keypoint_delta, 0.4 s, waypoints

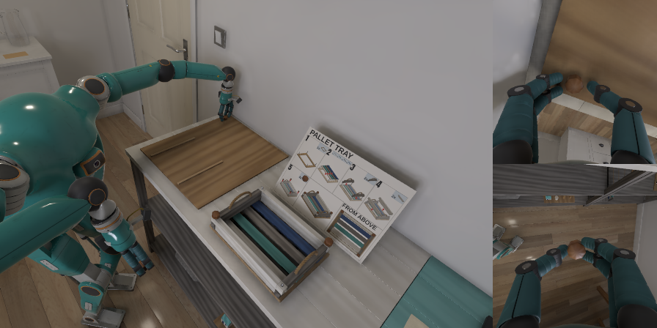R -191 684 382, 35 93 -10, 61 -31 -73, 17, tips 0 -17 145, 12 17 146, -12 17 146. L -30 835 1324, -1 100 0, -43 0 -90, 36, tips 0 27 145, 12 -26 147, -12 -26 147. Base. Camera 1683, 7 66 75, 99 -10 0

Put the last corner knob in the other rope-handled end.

R500500500509495489491505511t500511496i500491497m500492497 L500503498505500510496500492t500495500i500505500m500505500 B500500500
